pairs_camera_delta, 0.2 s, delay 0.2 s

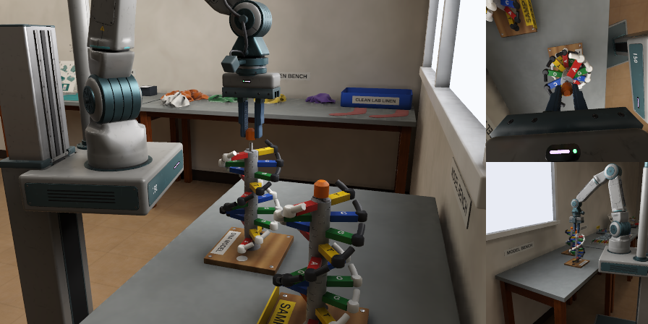R 18 -64 911, 1 96 28, -92 -10 37, 21. Base. Camera 1253, -1 -96 -28

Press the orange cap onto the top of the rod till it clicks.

position x=+0 y=+12 z=+4 rotation rx=+0.2 ry=+0.0 rz=+0.0 grip=-21
